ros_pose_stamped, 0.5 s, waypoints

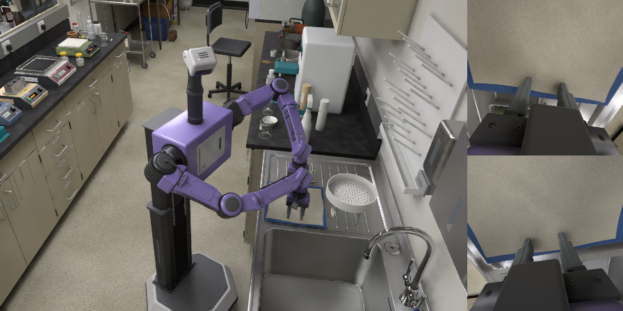R 481 138 23, 0 0 -100, 92 40 0, 46. L 396 331 22, -1 0 -100, -92 -39 0, 47. Base. Camera 866 -1101 1233, -41 71 -58, 85 52 4
right_pose: {position: {x: 0.4811, y: 0.1383, z: 0.0232}, orientation: {x: 0.548, y: 0.836, z: -0.001, w: 0.001}}
right_gripper: {position: 0.0461}
left_pose: {position: {x: 0.3962, y: 0.3305, z: 0.0215}, orientation: {x: 0.834, y: -0.552, z: -0.003, w: 0.001}}
left_gripper: {position: 0.0471}
base: {forward: 0.0000, left: 0.0000, turn_left: 0.000}

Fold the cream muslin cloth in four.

right_pose: {position: {x: 0.4812, y: 0.1385, z: 0.0168}, orientation: {x: 0.552, y: 0.834, z: 0.000, w: 0.001}}
left_pose: {position: {x: 0.3964, y: 0.3305, z: 0.0147}, orientation: {x: 0.834, y: -0.552, z: -0.003, w: 0.000}}
left_gripper: {position: 0.0440}
